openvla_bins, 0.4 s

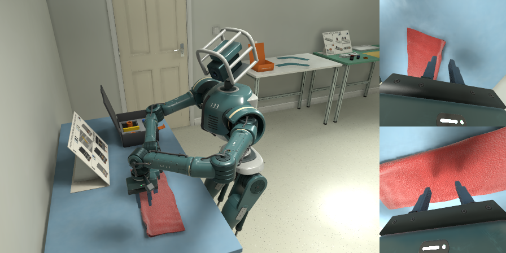R -168 282 1378, 3 89 45, -30 -42 86, 59. L -176 299 1133, 3 89 45, -95 16 -25, 30. Base. Camera 945, -3 -89 -46

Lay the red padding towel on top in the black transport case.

128 151 141 128 126 127 137 128 128 128 128 128 128 70 128 128 128
